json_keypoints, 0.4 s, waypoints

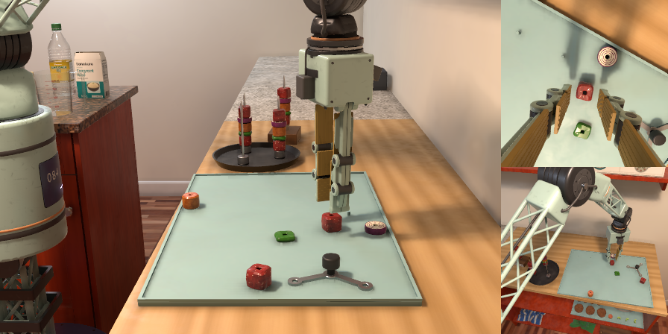R 817 -448 957, -1 1 -100, 35 -94 -1, 46. Base. Camera 744 -1412 1308, -7 95 -30, 100 6 -3
{"arm": {"points": [817.8, -449.1, 1077.4, 805.4, -417.0, 957.8, 828.7, -479.0, 957.0]}, "base": [0.0, 0.0, 0.000]}

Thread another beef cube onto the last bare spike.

{"arm": {"points": [816.4, -448.1, 1038.2, 805.5, -417.0, 918.2, 828.1, -479.1, 918.3]}}
